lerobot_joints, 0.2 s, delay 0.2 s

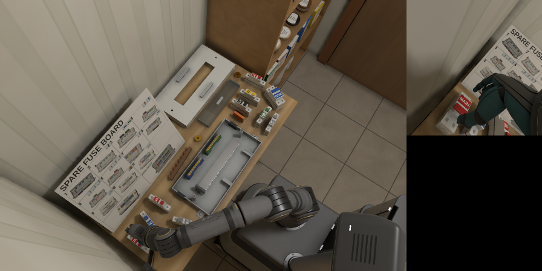R joints -51 27 6 68 -33 60 68, 431 420 104, 0 14 -99, 100 1 0, 38, tips 13 4 104, 13 74 106, 5 37 63. Torso joints 366. Base. Camera 221 409 1290, 19 -31 -93, -81 -58 3
{"j1.pos": -51.1, "j2.pos": 27.5, "j3.pos": 5.8, "j4.pos": 67.8, "j5.pos": -32.8, "j6.pos": 60.1, "j7.pos": 68.4, "grip.pos": 48, "thumb_x.pos": 12.7, "thumb_y.pos": 4.5, "thumb_z.pos": 104.5, "index_x.pos": 12.8, "index_y.pos": 74.2, "index_z.pos": 105.6, "middle_x.pos": 5.1, "middle_y.pos": 36.8, "middle_z.pos": 62.8, "t1.pos": 365.7, "forward.pos": 0.0, "left.pos": 0.0, "turn_left.pos": 0.0}

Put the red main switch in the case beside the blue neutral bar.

{"j1.pos": -51.3, "j2.pos": 27.5, "j3.pos": 5.5, "j4.pos": 70.0, "j5.pos": -33.3, "j6.pos": 57.5, "j7.pos": 70.0, "grip.pos": 48, "thumb_x.pos": 12.7, "thumb_y.pos": 4.4, "thumb_z.pos": 104.5, "index_x.pos": 12.8, "index_y.pos": 74.4, "index_z.pos": 105.6, "middle_x.pos": 5.2, "middle_y.pos": 36.9, "middle_z.pos": 62.9, "t1.pos": 365.7, "forward.pos": 0.1, "left.pos": 0.1, "turn_left.pos": 0.0}
